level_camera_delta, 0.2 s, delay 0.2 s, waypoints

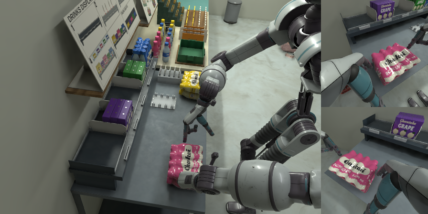R 241 967 864, 34 86 -38, -94 35 -5, 85, tips 21 -14 152, 21 130 153, 8 54 93. L 202 966 585, 43 86 27, 88 -35 -31, 85, tips 21 14 152, 22 -130 153, 8 -54 93. Base. Camera 1089, 3 67 74, 100 -5 0

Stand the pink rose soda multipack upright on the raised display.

R501535499500499500501t499501500i500500500m500500499 L501535501500500500499t500499500i500500500m500500500 B500500500
